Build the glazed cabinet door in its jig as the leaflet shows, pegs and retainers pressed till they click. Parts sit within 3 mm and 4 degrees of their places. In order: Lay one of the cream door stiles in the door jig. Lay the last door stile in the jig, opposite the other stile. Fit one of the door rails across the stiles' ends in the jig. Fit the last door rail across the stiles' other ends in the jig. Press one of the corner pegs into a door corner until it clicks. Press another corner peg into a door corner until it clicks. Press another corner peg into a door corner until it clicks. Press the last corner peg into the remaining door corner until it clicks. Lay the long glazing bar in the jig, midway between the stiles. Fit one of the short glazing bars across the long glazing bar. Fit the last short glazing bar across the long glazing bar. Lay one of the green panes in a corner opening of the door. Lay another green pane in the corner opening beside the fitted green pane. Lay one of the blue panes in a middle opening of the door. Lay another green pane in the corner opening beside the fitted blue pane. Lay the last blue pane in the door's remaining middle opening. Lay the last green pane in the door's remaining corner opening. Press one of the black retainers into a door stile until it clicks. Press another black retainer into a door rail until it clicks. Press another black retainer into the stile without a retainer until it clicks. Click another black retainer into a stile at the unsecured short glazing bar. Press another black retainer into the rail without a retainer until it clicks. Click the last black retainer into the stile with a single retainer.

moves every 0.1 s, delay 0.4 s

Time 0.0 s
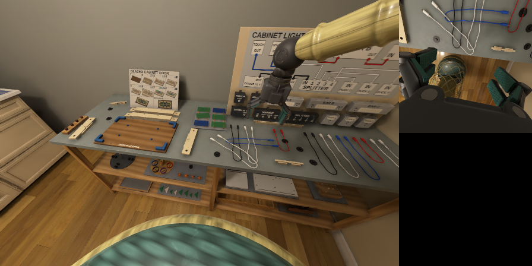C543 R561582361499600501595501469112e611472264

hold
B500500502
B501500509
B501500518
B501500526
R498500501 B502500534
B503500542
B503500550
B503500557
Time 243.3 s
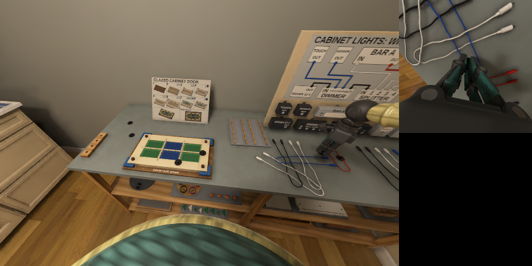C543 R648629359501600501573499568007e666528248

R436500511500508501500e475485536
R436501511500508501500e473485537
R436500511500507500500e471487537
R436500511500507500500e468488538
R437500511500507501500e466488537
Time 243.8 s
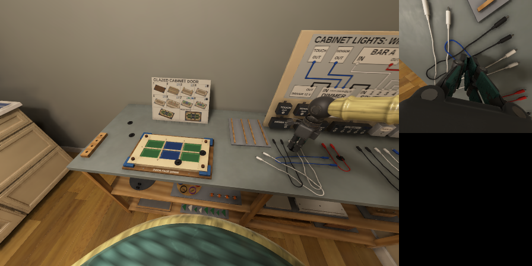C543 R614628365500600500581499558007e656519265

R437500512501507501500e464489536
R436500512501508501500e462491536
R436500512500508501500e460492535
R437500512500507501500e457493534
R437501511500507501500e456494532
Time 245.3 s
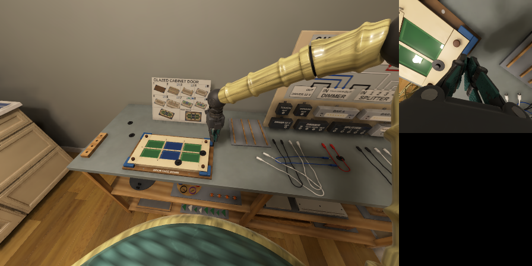C543 R511629383500600500598500520007e589506319

R460514507e467515513
R474516505e477514510
R488514503e488510506
R496510501e495506503
R499505500501500500500e499503502
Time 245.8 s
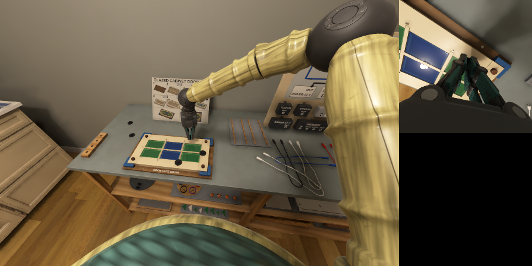C543 R476632389500600500599500514007e559513330

Re500501501
hold
hold
hold
hold
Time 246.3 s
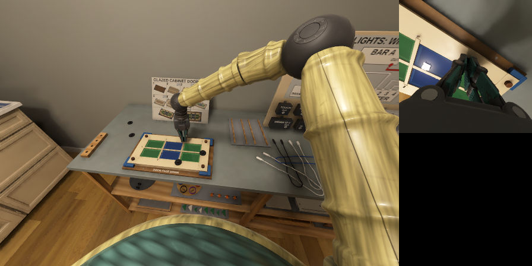C543 R471638390499600501599501514007e556516332

R501500500
hold
hold
R500500500
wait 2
R500501500
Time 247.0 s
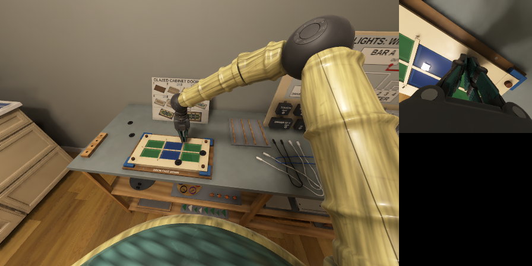C543 R472638390499600501599501514007e556516332

R500503500
R500504500
R500504500
R500504500
R500504500
R500504500
hold
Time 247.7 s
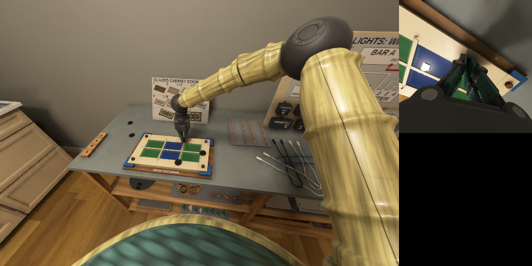C543 R472639390499600501599501514007e556517332

hold
hold
R500501500
R500502500
R500504500
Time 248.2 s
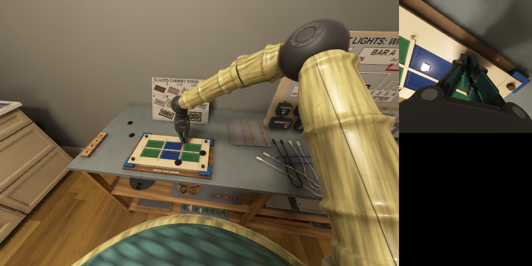C543 R472641390499600501599501514007e555518333

R500506500
R500508500
R500509500
hold
R500507500
R500504500
R500502500
R500501500
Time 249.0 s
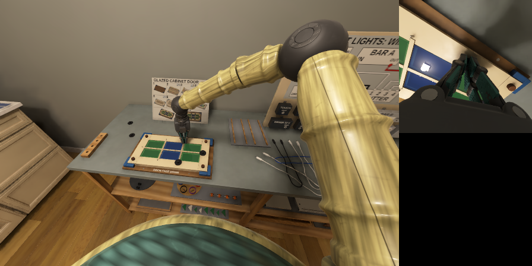C543 R472641390499600501599501514007e555518333

hold
hold
R500501500500500500521
hold
hold
hold
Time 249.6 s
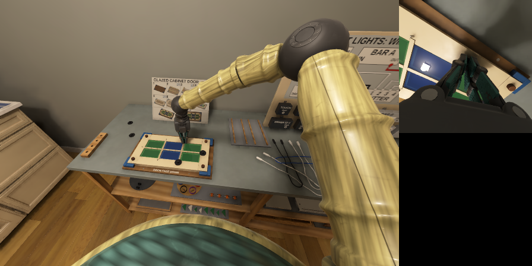C543 R472641390499600501599501514007e555518333

R501497500
R502489499
R511481498e514490494
R525476497e526486490
R540478496e536483486
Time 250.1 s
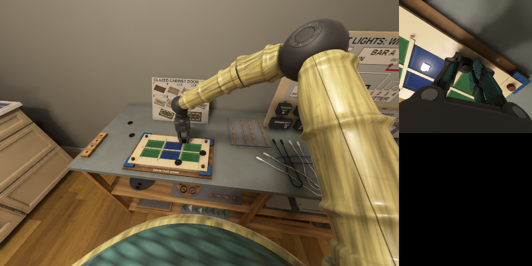C543 R472641390499600501599501514028e555517332

R552484494499501500500e544484484
R559491493e548487483
R562496493499502500500e548490482
R562499492e547493481
R562499492500502500500e545495480
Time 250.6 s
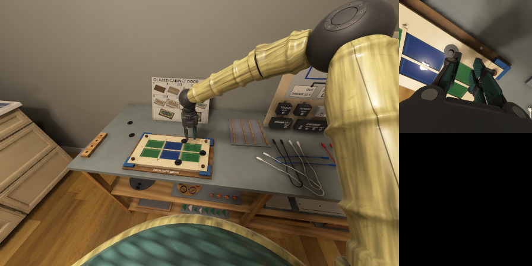C543 R485631389499600501599501514028e565511328

R562499493500502499500e543495478
R562499493500503499500e542497477
R561500493499503499500e542499477
R562500493499503499500e541500476
R562500493e540500474
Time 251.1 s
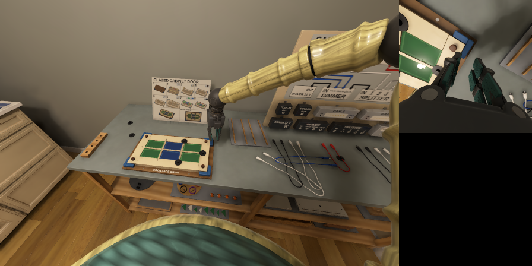C543 R522629384499600501599501510028e596505315

R561500492500502500500e538502472
R561500492500503500500e537503472
R561499493500503499500e535504472
R561499494500503499500e533505472
R561500493e532507471
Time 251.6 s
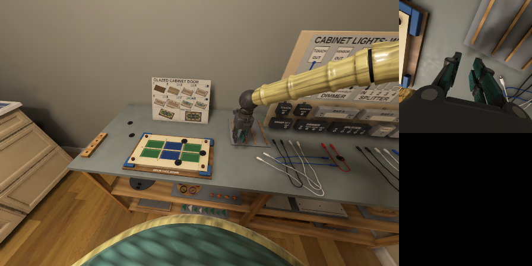C543 R556629380499600501600501506028e619506301

R561499493500502499500e531508471
R561500493500503499500e528508471
R561500493499503500500e526510472
R560500493499503500500e525511473
R561499493500503499500e523511474
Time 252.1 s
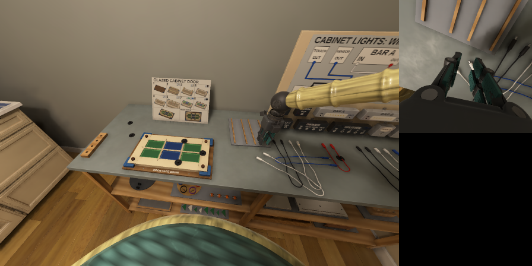C543 R590629377499600501600501501028e638510285

R560499493500502499500e521511475
R561499493500502499500e519512476
R561499494500503499500e518513478
R560500493500503499500e516513480
R561500493500503499500e514512482
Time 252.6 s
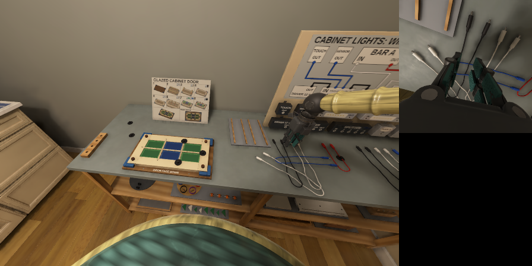C543 R620629373499600501600501496028e649514273

R561499493500502499500e513513484
R560499494500502499500e512514486
R560501494500502499500e510514489
R561504494e509515493
R556510494500501499500e508517497
